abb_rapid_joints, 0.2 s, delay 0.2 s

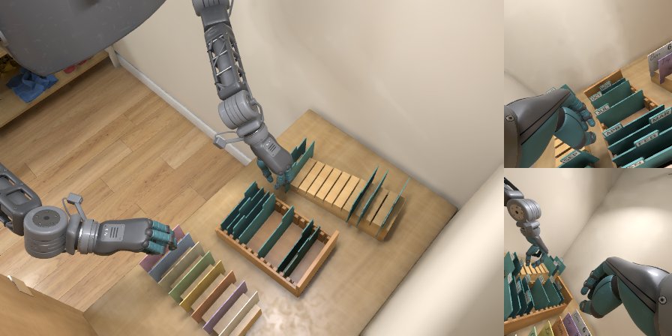R joints -41 18 5 127 77 -41 -69, 332 -178 300, 36 35 -86, 61 61 50, 10, tips 15 34 124, 24 59 125, 6 59 126, -10 40 66. L joints -23 17 -29 112 -26 -55 53, 344 135 164, 5 -3 -100, -99 -14 -4, 9, tips 15 -35 124, 24 -59 126, 6 -59 125, -10 -40 66. Torso joints 749. Base. Camera 693 -222 1063, -40 33 -86, 71 70 -7
T_ROB_R: MoveAbsJ [-41.1,18.4,5.4,127.2,76.6,-41.2,-68.7], vmax, fine, tool0;
T_ROB_R: g_MoveTo 9.6;
T_ROB_R: Set_thumb [15.1,34.2,124.4];
T_ROB_R: Set_index [23.7,58.7,125.2];
T_ROB_R: Set_middle [5.9,58.8,125.6];
T_ROB_R: Set_ring [-10.1,40.2,66.3];
T_ROB_L: MoveAbsJ [-23.5,17.2,-29.2,112.4,-26.4,-54.5,52.7], vmax, fine, tool0;
T_ROB_L: g_MoveTo 9.0;
T_ROB_L: Set_thumb [15.1,-35.3,124.3];
T_ROB_L: Set_index [23.8,-59.4,125.8];
T_ROB_L: Set_middle [6.1,-59.3,125.0];
T_ROB_L: Set_ring [-9.8,-40.0,66.1];
Set_torso [748.8];
Set_base [0.0,0.0,0.0];

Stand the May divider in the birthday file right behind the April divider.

T_ROB_R: MoveAbsJ [-41.1,18.4,5.4,127.2,76.6,-41.1,-68.7], vmax, fine, tool0;
T_ROB_R: g_MoveTo 9.4;
T_ROB_R: Set_thumb [15.1,34.7,124.0];
T_ROB_R: Set_index [23.7,59.2,124.9];
T_ROB_R: Set_middle [5.9,58.3,125.1];
T_ROB_R: Set_ring [-10.2,39.9,66.6];
T_ROB_L: MoveAbsJ [-37.2,19.8,-12.5,118.1,-17.6,-44.2,43.1], vmax, fine, tool0;
T_ROB_L: Set_thumb [14.4,-35.6,124.3];
T_ROB_L: Set_index [23.8,-59.0,125.9];
T_ROB_L: Set_middle [6.1,-58.9,125.0];
T_ROB_L: Set_ring [-9.8,-40.0,66.2];
Set_base [-0.2,0.0,0.0];
